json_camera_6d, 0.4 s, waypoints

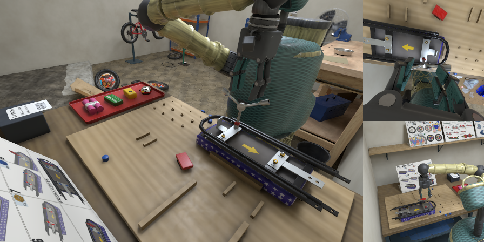R 179 -90 519, -5 83 56, -59 -48 65, 54. Camera 415, 5 -83 -56
{"arm": {"position": [0.179, -0.090, 0.519], "rotation": [-0.805, 0.302, -0.510, -0.591, -0.476, 0.651], "gripper": 0.054}}

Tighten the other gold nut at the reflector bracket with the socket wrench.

{"arm": {"position": [0.179, -0.089, 0.520], "rotation": [-0.054, 0.560, -0.827, -0.997, -0.070, 0.018], "gripper": 0.055}}
